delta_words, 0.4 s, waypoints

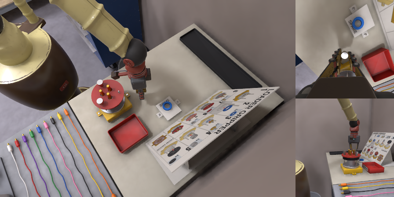R -67 719 352, 0 100 0, 12 0 -99, 22. Base. Camera 784, -5 91 41, 100 5 0

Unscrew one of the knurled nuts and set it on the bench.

R down 28 cw 11 close 22 B500500500
